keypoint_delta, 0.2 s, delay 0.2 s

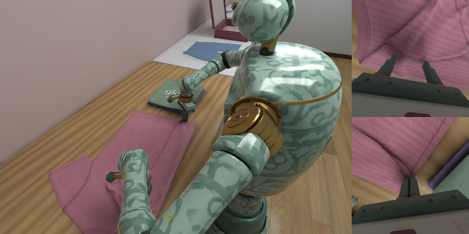R 63 699 904, 1 100 -1, -40 1 91, 2. L -115 690 406, 0 100 1, 30 -1 95, 70. Base. Camera 725, 1 61 80, 100 -2 0

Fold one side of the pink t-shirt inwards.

R500500500498500504502500496 L450471532510500476494499522 B500500500
